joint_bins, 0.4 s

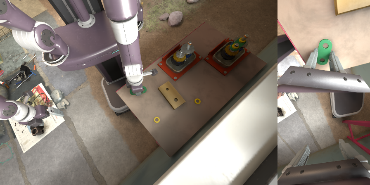R joints 38 11 39 114 0 16 -38, 284 -363 861, 0 0 -100, 0 100 0, 94. L joints -20 13 45 109 1 13 -87, 330 91 835, 1 -1 -100, 96 -27 1, 38. Torso joints 684. Base. Camera 567 42 1453, -34 7 -94, 42 91 -8

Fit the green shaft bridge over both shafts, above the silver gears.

128 128 128 128 128 128 128 255 145 108 123 145 128 136 120 1 128 128 128 128
